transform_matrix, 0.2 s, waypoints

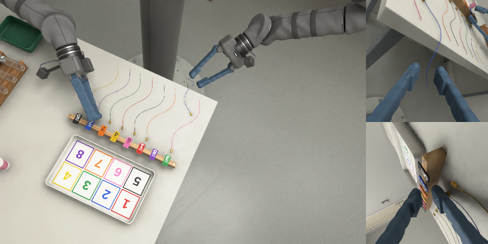R 458 -51 837, 70 60 -38, -41 -10 -91, 18. L 219 191 772, 68 -59 -44, -26 -75 61, 26. Camera 691 195 1669, -33 -1 -94, -29 95 9
right matrix: 0.585 -0.406 0.702 0.458 -0.792 -0.100 0.602 -0.051 -0.174 -0.908 -0.380 0.837; gripper: 0.018
left matrix: 0.689 -0.260 0.677 0.219 0.295 -0.752 -0.589 0.191 0.662 0.605 -0.442 0.772; gripper: 0.026

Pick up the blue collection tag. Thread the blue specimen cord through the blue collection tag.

right matrix: 0.584 -0.407 0.702 0.466 -0.793 -0.101 0.601 -0.050 -0.174 -0.908 -0.381 0.835
left matrix: 0.688 -0.257 0.679 0.226 0.296 -0.755 -0.586 0.185 0.663 0.604 -0.443 0.768
